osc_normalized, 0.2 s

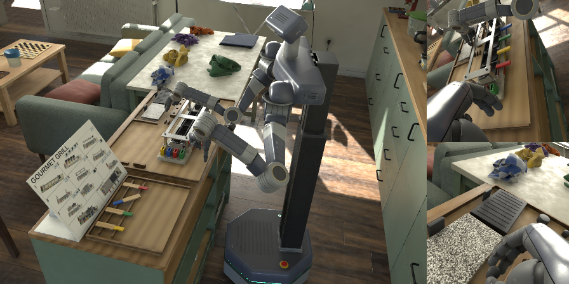R 622 -304 61, 35 -2 -94, 7 -100 5, 11, tips 15 36 123, 24 62 125, 6 60 125, -10 41 57, -22 41 53. L 362 309 231, -1 0 -100, -26 97 0, 66, tips 15 -6 125, 24 -88 126, 6 -87 125, -10 -40 66, -21 -39 59. Base. Camera 260 1539 1154, 4 -82 -58, -100 -7 3

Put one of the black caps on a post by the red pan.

[-0.028, 0.166, 0.158, 0.003, 0.002, 0.130, 1.00, 0.000, 0.000, 0.000, 0.000, 0.000, 0.000, 0.001, -0.006, -0.006, 0.000, 0.000, 0.000, -0.002, 0.005, -0.011, 0.000, 0.000, 0.000, 0.000, 0.000, 0.000, -0.38, 0.000, 0.000, 0.000, 0.000, 0.000, 0.000, 0.000, 0.000, 0.000, 0.000, 0.000, 0.000, 0.000, 0.000, 0.000, 0.000, 0.000, 0.000]
